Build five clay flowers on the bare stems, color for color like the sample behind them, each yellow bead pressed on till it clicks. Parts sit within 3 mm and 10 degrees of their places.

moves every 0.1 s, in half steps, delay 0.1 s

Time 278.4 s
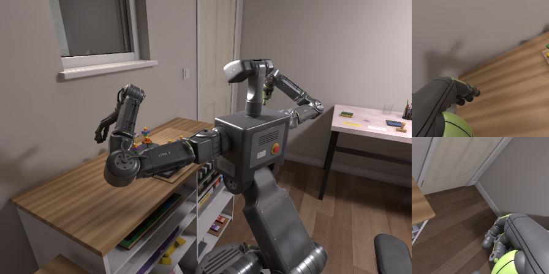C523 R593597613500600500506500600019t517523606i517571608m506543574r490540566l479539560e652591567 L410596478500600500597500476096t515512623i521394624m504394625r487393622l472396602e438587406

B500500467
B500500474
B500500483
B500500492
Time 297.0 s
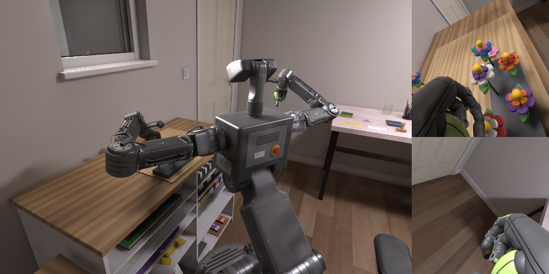C523 R610597607500600500518500598019t517523606i517571608m506543574r490540566l479539560e662590555 L445625506513599500478503403000t518460603i520449605m507456564r490458557l478458552e438582409

L499518499t501496500i500503499m500500502r500500501l501501501
L499510499t500505503i499493502m500501507r500501504l500501503
L499504499t500511503i498486502m500501508r500502508l501503506
L497494500t500512504m500500504l501502506
L500486500t500511504i498490502m500500505r500500504
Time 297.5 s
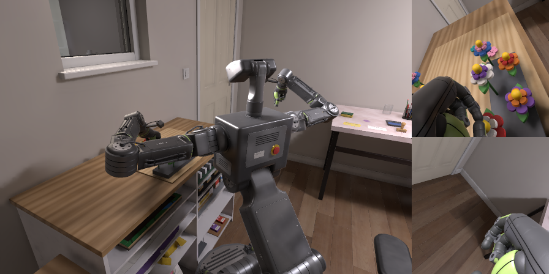C523 R609597607501600500518500598019t517523606i517571608m506543574r490540566l479539560e662590555 L445625506513599499478502403000t518462603i519443606m507457569r490459561l478460555e438582409

L503476500499500501500t500508501i499494500r500500502
L511460497499500504500t498516503i497485502l500500501
L521444495502500507500t497518511i497478515l500500501
L531426493502500510500t498522516i498469517
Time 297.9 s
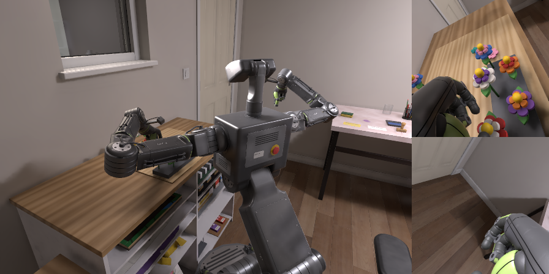C523 R609597607501600500518500598019t517523606i517571608m506543574r490540566l479539560e662591555 L446620506512599498478501403019t517477608i517429608m507457574r490460566l479461559e437582409

L536418490502500513500t500526512i500477510
L534424490502500513500t502520505i501486500
L529438492502500510500t500511500i501496499
L521456495500500506500t499504499
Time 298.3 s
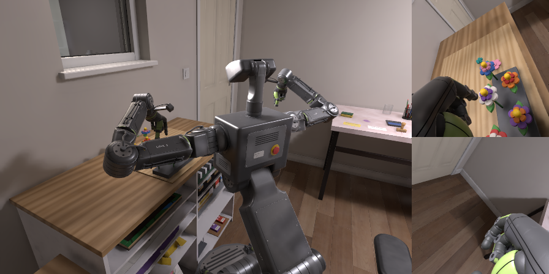C523 R609597607501600500518500598019t517523606i517571608m506543574r490540566l479539560e662591555 L453604504503600500478501403066t516508624i515398625m507457574r490460566l479461559e436584411

L513474498499500504500
L506488500
L500496500
hold
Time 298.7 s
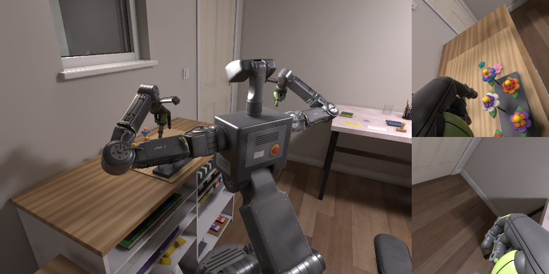C523 R609597607501600500518500598019t517523606i517571608m506543574r490540566l479539560e662591555 L456597503499600500478500402071t515512623i515395624m507457574r490460566l479461559e432585416

hold
hold
hold
hold
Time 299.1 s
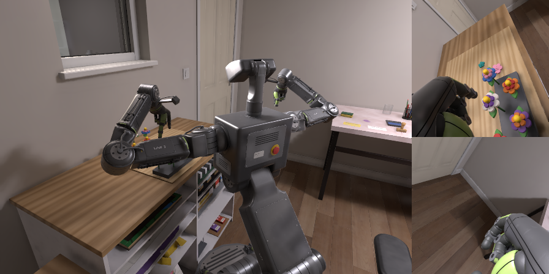C523 R609597607501600500518500598019t517523606i517571608m506543574r490540566l479539560e662591555 L456597503499600500478500403071t515512623i515395624m507457574r490460566l479461559e432585416

hold
hold
hold
hold
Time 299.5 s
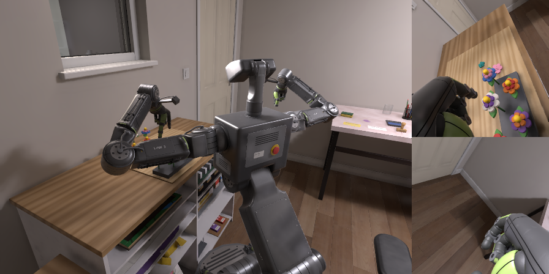C523 R609597607501600500518500598019t517523606i517571608m506543574r490540566l479539560e662591555 L456597503500600500478500403071t515512623i515395624m507457574r490460566l479461559e432585416

done
